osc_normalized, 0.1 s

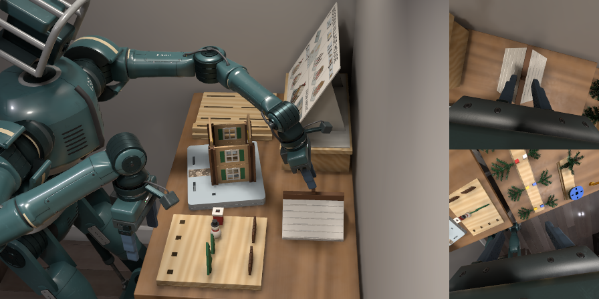R 423 -322 328, 0 0 -100, 0 -100 0, 84. L 665 149 147, 33 8 -94, 21 -98 -1, 32. Base. Camera 902 -1099 1202, -28 75 -60, 95 31 -6

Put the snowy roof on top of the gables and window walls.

[0.000, 0.000, 0.000, 0.000, 0.000, 0.000, -0.53, 0.001, -0.002, -0.008, 0.000, -0.004, -0.003, 0.42, 0.000, 0.000, 0.000]
